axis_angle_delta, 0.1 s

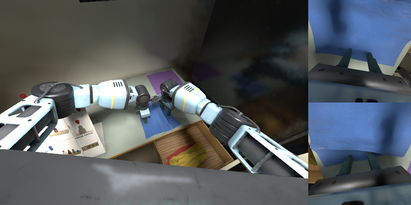R 560 -30 813, 0 0 -100, 73 69 0, 44. L 495 99 813, 0 -1 -100, -92 -40 0, 45. Base. Head 5 50. Camera 129 7 1406, 64 6 -76, 9 -100 0

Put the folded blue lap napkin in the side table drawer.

right position: 0.0 0.0 -0.3; gripper: 4.1
left position: 0.0 0.0 -0.4; gripper: 4.1
